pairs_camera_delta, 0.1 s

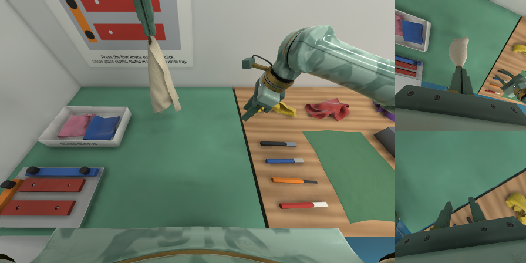R 168 -66 446, -25 48 84, 34 -77 54, 40. L -106 -230 293, 1 56 83, 100 -8 4, 2. Base. Head 0 55. Camera 1291, 0 -57 -82

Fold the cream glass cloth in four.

R: position x=+0 y=+0 z=+0 | L: grip=+2 | base forward=+0 left=+0 turn_left=+0.0 | head pan=-0.1 tilt=+0.1
